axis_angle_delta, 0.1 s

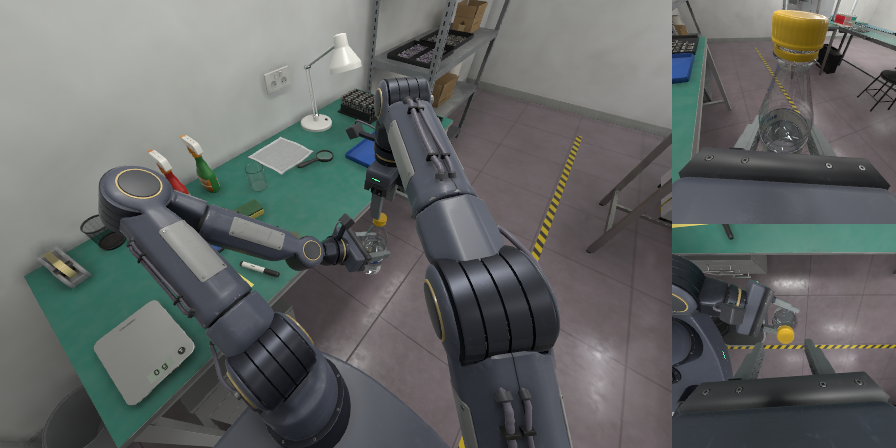R 422 230 332, 0 0 -100, 100 8 0, 58. L 434 228 170, 83 -38 -41, -42 -91 0, 57. Camera 33 51 744, 51 41 -76, 62 -78 0

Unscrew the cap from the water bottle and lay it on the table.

right position: 0.1 0.0 -1.5; rotation: -0.01 0.01 -1.00 6.5; gripper: 4.6
left position: 0.0 0.0 0.0; gripper: 5.4
